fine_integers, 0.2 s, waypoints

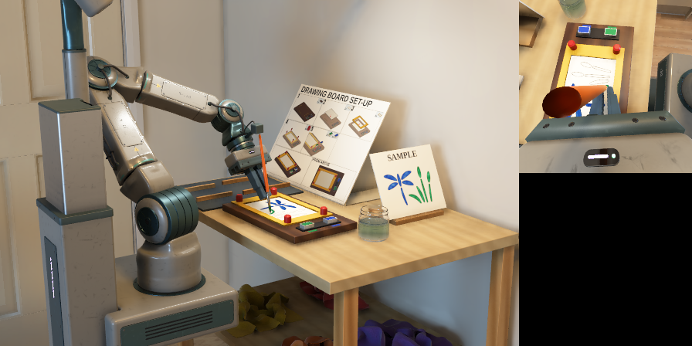R 363 76 70, 15 -56 -81, -97 -25 0, 6. Base. Camera -645 -1563 631, 50 83 -25, 85 -52 -1
36305,7592,7013,21153,-16456,6826,618,0,0,0

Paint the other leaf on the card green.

37306,8682,6827,21216,-16502,6796,0,0,10,3
